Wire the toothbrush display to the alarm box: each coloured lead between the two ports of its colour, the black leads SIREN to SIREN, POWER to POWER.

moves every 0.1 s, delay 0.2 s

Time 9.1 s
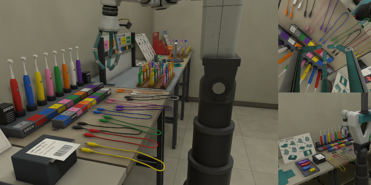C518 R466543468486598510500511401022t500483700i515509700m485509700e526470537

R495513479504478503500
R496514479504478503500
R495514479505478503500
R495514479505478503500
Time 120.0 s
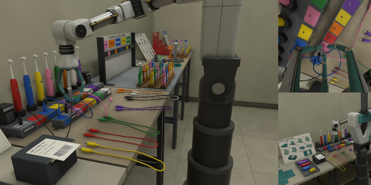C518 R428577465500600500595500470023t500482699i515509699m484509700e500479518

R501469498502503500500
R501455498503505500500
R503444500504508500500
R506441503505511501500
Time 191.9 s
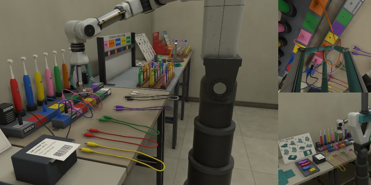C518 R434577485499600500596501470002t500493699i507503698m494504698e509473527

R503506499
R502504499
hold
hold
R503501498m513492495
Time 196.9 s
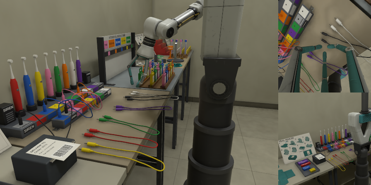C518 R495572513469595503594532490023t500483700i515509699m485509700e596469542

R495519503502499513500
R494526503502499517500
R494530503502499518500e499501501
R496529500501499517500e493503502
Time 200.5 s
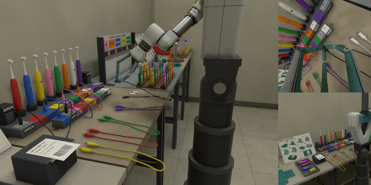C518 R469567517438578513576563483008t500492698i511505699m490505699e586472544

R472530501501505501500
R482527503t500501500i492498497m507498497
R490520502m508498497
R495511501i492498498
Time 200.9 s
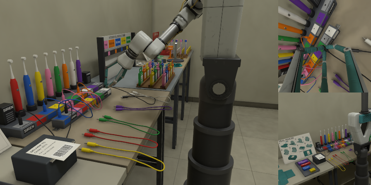C518 R456578518438576519573564477009t500492698i511505699m490505699e571480545

R499504499500500500500m508498498
hold
hold
hold
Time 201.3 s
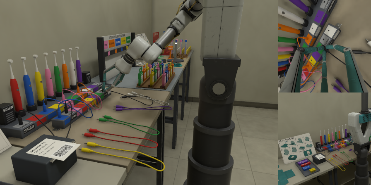C518 R455580518438576519573564477008t500492698i511505699m490505699e569482545

R498501500i492499498m507499498
R496503501i493499498
R496505501
R498505499t500500501i495499498m505499498
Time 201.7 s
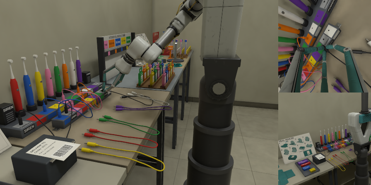C518 R454581519439577519573564477009t500492698i511505699m490505699e568482545

R500504498t500500501i498500499m502500499
R502503498t500499500i501500500m499500500
R502503499i501501500m499501500
R502504499t500498499i501501500m499501500
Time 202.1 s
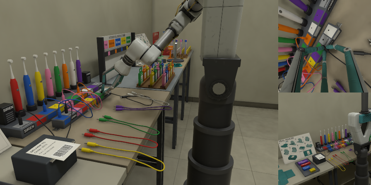C518 R454582518438576519573565477011t500491698i512505699m488505699e567483545

R503504499501500505500t500498500i502502500m498502500
R504505499503500510500
R505505499504500513500t500499500
R504505498504500514500
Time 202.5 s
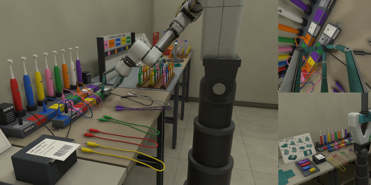C518 R455583518435573520570568478016t500487698i514507699m487507699e568484544

R503504498503500510500
hold
Rt500503499
Rt500498501i497500500m503500500
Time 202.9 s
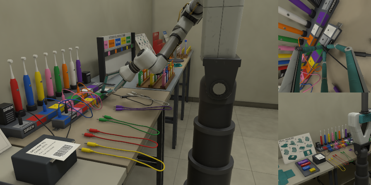C518 R455584518426563523560577481018t500485698i515507699m486507699e570488544

Rt500500501i496499499m503499499
Rt500505499i492496497m508496497
Ri493496497m507496497
Rt500506498
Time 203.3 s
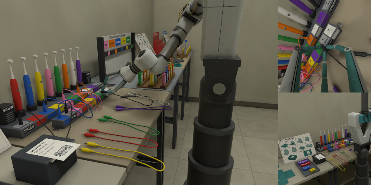C518 R455584518426563523560578481013t500485699i510506698m490505698e570488544

Rt500507498i493496498m507496498
Ri492495497m508495497
R500499500t500508497i491494496m509495496
Rt500510497i489494496m510494496
Rt500510497i488493495m511493495
R500498499
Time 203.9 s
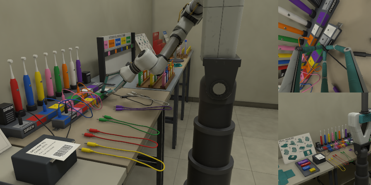C518 R455584518426563523560578481012t500485698i510506698m491505698e570488544

R501494499
R501489499
R502479499499500497500
R502468499498500493500
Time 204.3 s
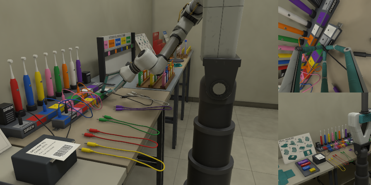C518 R455583518426563523560578481010t500487698i509505698m491505698e571487544

R502454499496500487500
R501445499495501483500
R500447499494500480500
R498457500494500478500
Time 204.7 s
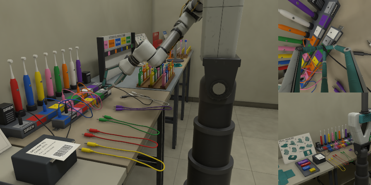C518 R456572519432571521567571479010t500487698i509505698m491505698e574479545

R495473502493499477500m512494495
R491485504493500477500
R488493506493500478500
R487496507493500478500e457490499
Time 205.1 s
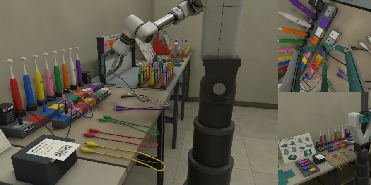C518 R456560519452587515583550474010t500487698i509505698m491505698e569474546

R486498508493500478500e454490497
R486498508494500478500e450493494
R487499507494500479500e451496492
R488499506495500481500
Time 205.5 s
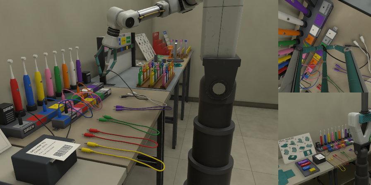C518 R453560522476597507593525471010t500487698i510505698m491505698e553471545

R491498504496500486500
R495498503497500491500
R498498501499500495500
hold
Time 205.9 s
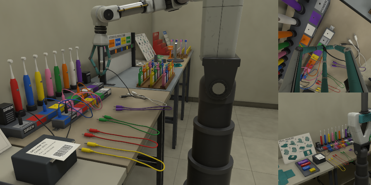C518 R449560524498600500596502471010t500487698i510505698m491505698e540470542

hold
Rt500508498i487494495m512494496
hold
hold
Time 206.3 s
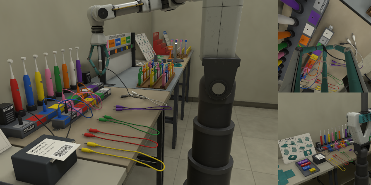C518 R449560525500600500596500471010t500487698i509505698m491505698e538470542

hold
R501503499t500505498i491495496m509496496
R502509499t500504499i492496497m508497497
R503520499t500503499i493497498m507497498
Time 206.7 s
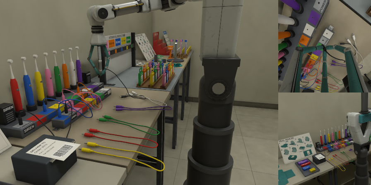C518 R449560525500600500596500471010t500487698i509506698m491505698e538470542

R504529500t500502499i494498498m506498498
R504533500i495498498m505498498
R503531500
R503525499t500502500
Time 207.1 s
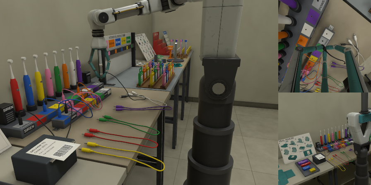C518 R450568525500600500596500471011t500486698i510506698m491506698e538474542

R502519499m505498498
R501513499
R500509499i496498498m504498498
R497504500
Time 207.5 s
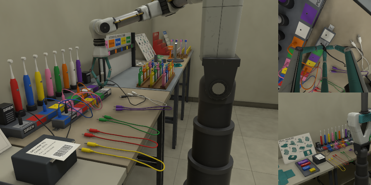C518 R451577525500600500596500471011t500486699i510506698m491506698e537477541

R494499500i496498499
R491497501t500501500e491498497
R490496502m504498499
R490498503
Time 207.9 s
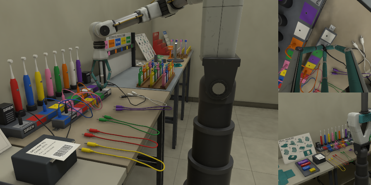C518 R449578525500600500596500471011t500486699i510506698m491506698e536477540

R492499501m503499499
R498499499t500502499i497499499
R504499498
R505500498m502499500
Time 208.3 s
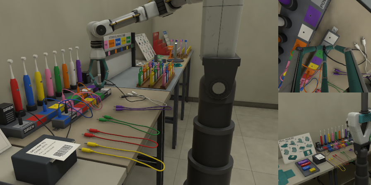C518 R446578526500600500596500471010t500486699i509506698m492505697e533477539

Ri498498499
R500500499
Rt500501500m503498499
hold
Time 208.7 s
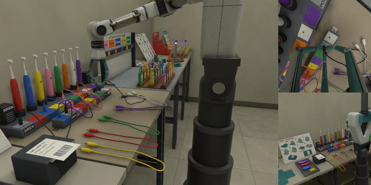C518 R447578526500600500596500471010t500487698i509506698m491506698e534477540

hold
Rt500503498i496497498m505497498
Rt500509496i488493495m512493495
R502501498t500515494i482489491m519489491
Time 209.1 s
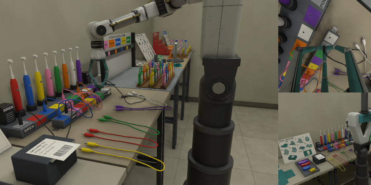C518 R447578526500600500596500471010t500486699i509506698m492505698e534477540

R503502498
R503503500i483488492m517489492
R501503502m517488492
R499503501
